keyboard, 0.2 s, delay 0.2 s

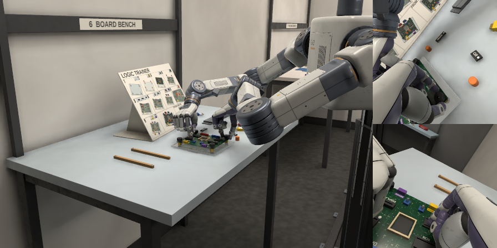R 12 399 1258, 8 93 -37, -51 -28 -81, 0, tips 21 44 80, 18 42 122, 6 43 75, -10 40 66, -22 39 60. L 149 395 1264, 0 100 0, 69 0 -73, 11, tips 16 -28 124, 16 -63 125, 7 -45 69, -10 -42 62, -21 -40 56. Base. Camera 433, 0 27 96, 100 0 0

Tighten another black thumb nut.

L> x11 thumb -1 0 0 index 1 1 0
